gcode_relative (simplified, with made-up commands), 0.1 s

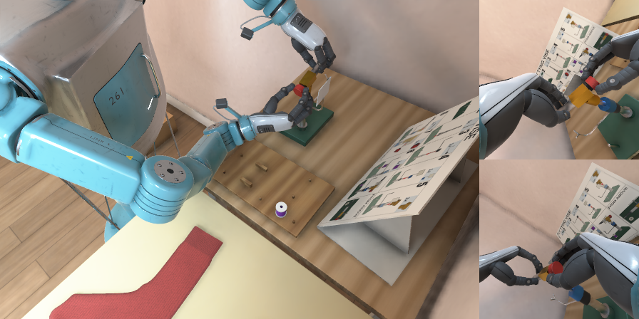R 515 146 960, 36 89 28, 92 -38 5, 26, tips 15 25 124, 24 64 126, 6 67 125. L 545 220 990, 33 21 -92, -87 44 -21, 12, tips 16 -32 124, 25 -59 126, 7 -59 125. Base. Camera 607 -470 1507, -24 56 -79, 95 31 -7

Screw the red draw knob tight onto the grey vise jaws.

T1 G91 G1 X0.4 Y-0.2 Z-0.4 A2.0 B5.3 C1.7 S24.1
T1 M100 (thumb) 0.0 2.9 -0.5
T2 G91 G1 X0.0 Y0.0 Z0.0 A0.0 B0.0 C0.0 S0.0
